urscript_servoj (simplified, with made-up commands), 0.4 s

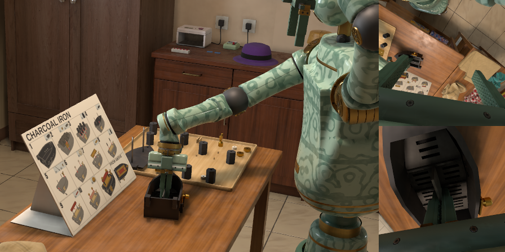R joints 64 4 -66 63 87 -90 -9, 537 40 825, 3 30 -95, -100 7 -1, 3. L joints -5 131 74 110 -88 146 -172, 243 228 1352, 4 0 -100, -1 100 0, 110. Torso joints 324. Base. Camera 499 1714 1635, -1 -94 -33, -100 -1 6
right: servoj([1.1096, 0.0681, -1.1596, 1.1053, 1.5201, -1.5784, -0.1549])
right: rq_move(249)
left: servoj([-0.0804, 2.2885, 1.2863, 1.9149, -1.5279, 2.5507, -3.0014])
left: rq_move(0)
set_torso([0.324])
set_base([0.000, 0.000, 0.0000])

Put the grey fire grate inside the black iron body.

right: servoj([1.1143, 0.0470, -1.1764, 1.0769, 1.5061, -1.5892, -0.1444])
right: rq_move(254)
set_base([0.000, 0.000, -0.0004])
